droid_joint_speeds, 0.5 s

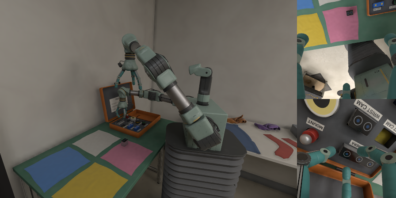R joints 90 36 -83 48 -130 114 85, 638 -368 88, 1 5 -100, 35 94 5, 46, tips 0 -31 146, 27 16 146, -27 16 146. L joints 142 0 -108 50 -95 143 -95, 454 -1 465, 0 0 -100, 0 -100 0, 142, tips 0 82 147, 71 -41 147, -71 -41 147. Torso joints 330. Base. Camera 224 779 622, 14 -95 -28, -99 -16 4

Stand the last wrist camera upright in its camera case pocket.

[0.00, 0.07, 0.06, 0.67, -0.05, 0.11, 0.54, 0.59, 0.000, 0.000, 0.000, 0.000, 0.000, 0.000, 0.000, 0.000, 0.000, 0.00, 0.00, 0.00, 0.00, 0.00, 0.00, 0.00, 0.00, 0.000, 0.000, 0.000, 0.000, 0.000, 0.000, 0.000, 0.000, 0.000, 0.000, 0.000, 0.000, 0.000]
